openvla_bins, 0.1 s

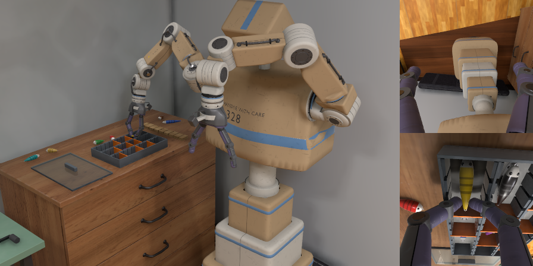R -295 6 2141, -16 97 18, 77 24 -59, 9, tips 0 -14 146, 0 11 146. L 34 63 1329, 1 93 38, -77 -24 60, 126, tips 0 75 146, 0 -74 147. Base. Camera 856, 0 -93 -38

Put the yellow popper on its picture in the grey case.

128 127 128 128 128 128 26 128 128 128 128 129 128 128 128 128 128 128 128 255 128 128 128 128 128 128 128 128 128
